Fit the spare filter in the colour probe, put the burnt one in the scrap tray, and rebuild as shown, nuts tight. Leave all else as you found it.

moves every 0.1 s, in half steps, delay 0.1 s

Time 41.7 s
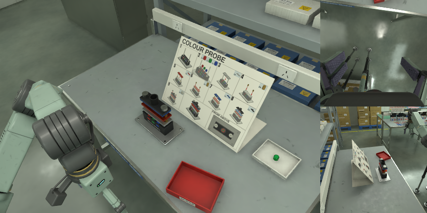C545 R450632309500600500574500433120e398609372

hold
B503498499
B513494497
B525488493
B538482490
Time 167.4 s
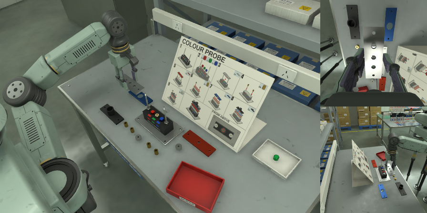C545 R447657441500600499575500566044e377622390

R457588539
R469596529
R478602520
R486600511
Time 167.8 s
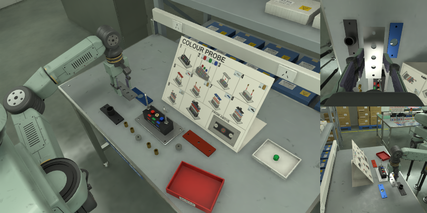C545 R439675449500600500575500566044e372632390

R493594504
R500572500
R500550500
R500524500
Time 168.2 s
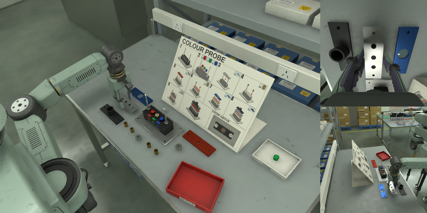C545 R438693450500600500575500566044e370640390

R500510500500500500512
R500502500
R500500500
hold
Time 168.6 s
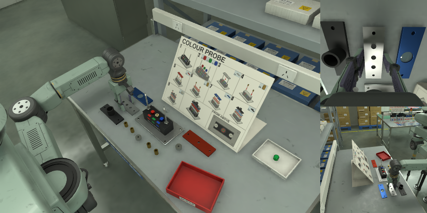C545 R438695450500600500575500566047e370640390

hold
hold
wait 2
R501470499
R504436496501500499473
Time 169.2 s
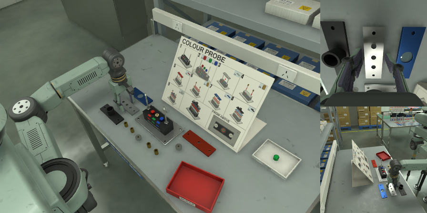C545 R438695450500600500575500566056e370640390

R514406489
R522398480
R535398470
R546402459
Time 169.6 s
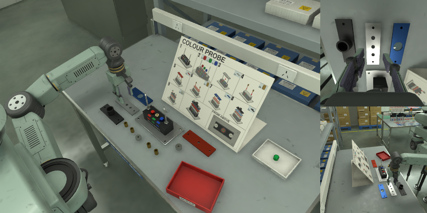C545 R441676447501600501575499566036e373629390

R558414450
R565424443
R572440438
R576454434
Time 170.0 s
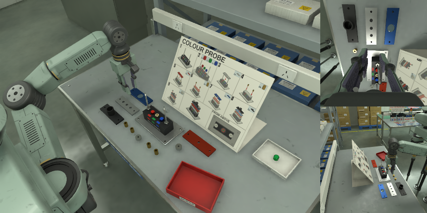C545 R451660438500600501575499566029e377622390

R581480429
R579510431
R566546441
R548574457
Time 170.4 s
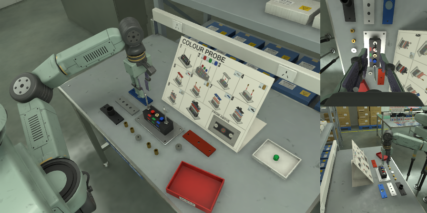C545 R469656422500600501575499566029e387617393

R528578477
R513564490
R503536497
hold
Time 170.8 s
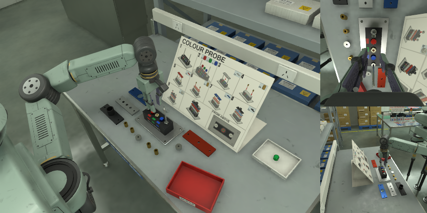C545 R474669418500600501575500566029e388622396

hold
hold
R500524500
R500546500
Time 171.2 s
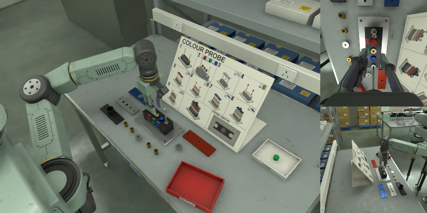C545 R474672417500600500575499566029e387624396

R501552501
R500540500
R500524500
hold
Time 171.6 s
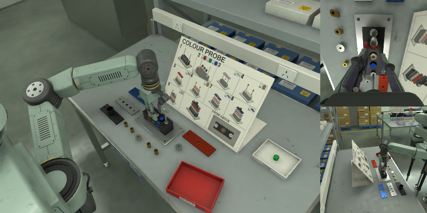C545 R475681417500600500575499566029e387628397

R500502500
R500500500499500501481
hold
R500500500500500500500
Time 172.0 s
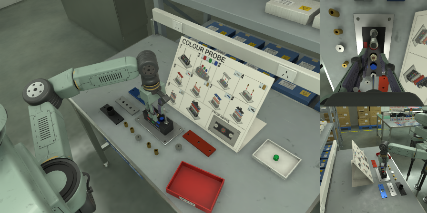C545 R475681417500600500575500566024e387628397

hold
hold
hold
R500500500500500500493
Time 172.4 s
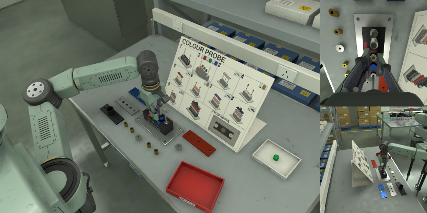C545 R474681417500600500575500566015e387628397

hold
hold
R500500500500500500504
hold
